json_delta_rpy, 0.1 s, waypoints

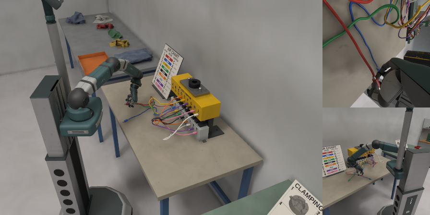R 256 451 890, -69 -9 -72, 43 -85 -31, 3, tips 18 34 106, 19 58 108, 6 45 63. Base. Camera 516 -1315 2060, 0 83 -56, 100 0 -1

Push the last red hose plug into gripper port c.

{"arm": {"position": {"x": 97.9, "y": -24.4, "z": 50.6}, "rotation": {"roll": 34.0, "pitch": 3.8, "yaw": 42.6}, "grip": 0.00, "thumb": {"thumb_x": 1.2, "thumb_y": 17.0, "thumb_z": -10.5}, "index": {"index_x": 3.3, "index_y": -17.8, "index_z": -12.6}, "middle": {"middle_x": 0.0, "middle_y": 0.1, "middle_z": 0.0}}, "base": {"forward": -0.1, "left": 0.1, "turn_left": 0.0}}
